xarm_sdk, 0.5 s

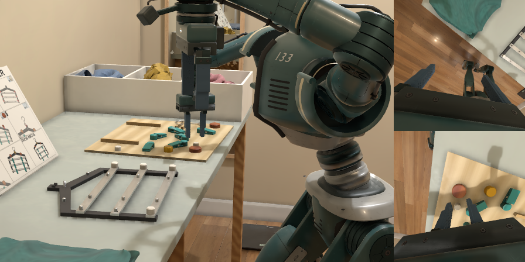R 198 -500 60, 0 0 -100, 100 9 0, 34. L 371 330 346, 0 0 -100, 0 -100 0, 110. Base. Camera 585 1377 556, -20 -95 -25, -98 20 2
right.set_servo_cartesian([197.7, -499.8, 60.2, -180.0, 0.1, 95.2])
right.set_gripper_position(262)
left.set_servo_cartesian([371.0, 329.9, 346.4, 180.0, 0.0, 0.0])
left.set_gripper_position(850)
base.move(0.0, 0.0, 0.0)

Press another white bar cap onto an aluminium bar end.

right.set_servo_cartesian([188.1, -525.7, 54.9, -179.8, 0.3, 100.9])
left.set_servo_cartesian([370.8, 330.0, 346.3, 180.0, 0.0, 0.0])
base.move(-0.1, -0.1, 0.0)
